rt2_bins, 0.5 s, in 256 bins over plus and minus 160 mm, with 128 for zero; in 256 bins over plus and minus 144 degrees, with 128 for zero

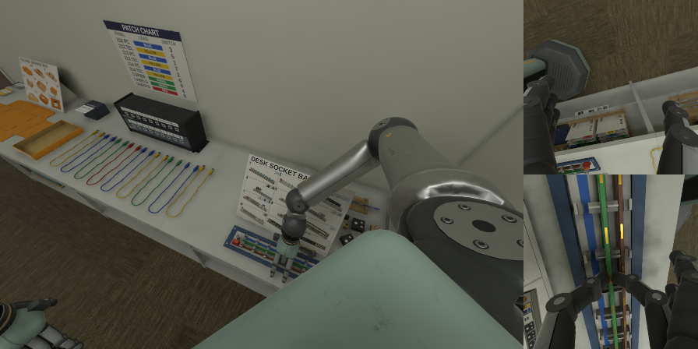R 298 -246 35, -8 9 -99, -58 80 12, 0, tips 0 -10 144, 23 77 145, 0 7 146, -23 78 145. L 401 382 210, -1 -1 -100, 96 26 -1, 126, tips 0 76 145, 23 -74 147, 0 -74 147, -23 -74 147. Base. Head -30 50. Camera 122 -38 839, 56 -32 -77, -50 -87 0

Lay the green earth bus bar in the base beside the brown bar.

0 128 128 125 128 128 128 255 128 120 132 128 128 128 128 140 136 128 128 128 128 128 128 128 128 128 0 128 128 128 128 128 128 128 128 128 128 128 128 128 128 128 128 128
